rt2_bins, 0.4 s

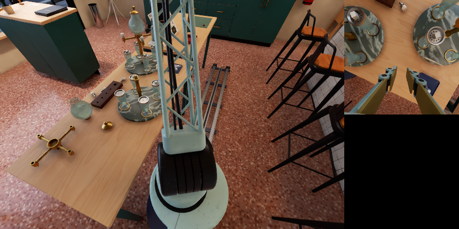R 447 -710 165, 1 2 -100, 33 -94 -2, 34. Base. Camera 9 140 727, 24 -58 -78, -93 -38 0

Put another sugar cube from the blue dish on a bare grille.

0 99 61 92 128 128 87 206 128 128 128
